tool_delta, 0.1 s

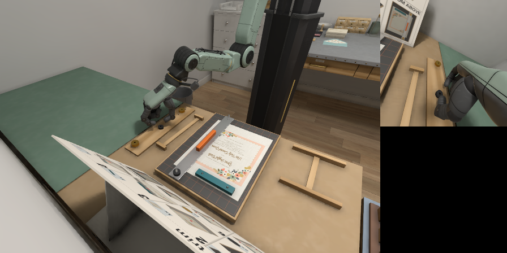R -135 447 592, -4 100 -2, -91 -5 -41, 17, tips 22 31 128, 23 82 130, 8 53 89, -13 48 79. Base. Camera 476, -2 62 78, 100 4 0

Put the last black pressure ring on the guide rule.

R501499513499501500499t499500500i500500500m500500500r500500500 B500500500
